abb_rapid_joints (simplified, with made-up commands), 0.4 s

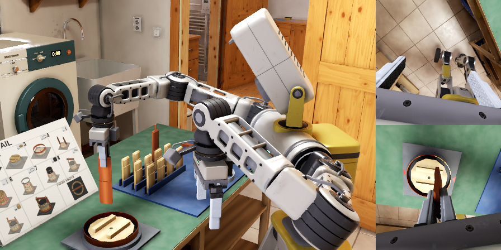R joints 108 33 -102 71 -75 93 57, 541 -210 1061, 0 0 -100, -35 -94 0, 9. L joints 117 62 -82 118 -63 111 -118, 330 247 1151, 0 0 -100, 0 -100 0, 110. Torso joints 421. Base. Camera 537 1050 1638, -18 -92 -34, -98 19 2
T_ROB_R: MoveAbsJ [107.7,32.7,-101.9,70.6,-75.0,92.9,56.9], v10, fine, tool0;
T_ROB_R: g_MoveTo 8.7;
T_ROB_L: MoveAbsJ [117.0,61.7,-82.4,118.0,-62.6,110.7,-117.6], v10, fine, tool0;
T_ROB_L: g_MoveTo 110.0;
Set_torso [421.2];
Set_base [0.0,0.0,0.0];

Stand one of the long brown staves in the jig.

T_ROB_R: MoveAbsJ [102.3,11.5,-101.9,48.2,-74.3,90.8,73.9], v300, fine, tool0;
T_ROB_R: g_MoveTo 0.0;
T_ROB_L: MoveAbsJ [117.0,61.7,-82.3,118.0,-62.5,110.6,-117.6], v10, fine, tool0;
Set_base [-0.1,0.0,0.0];
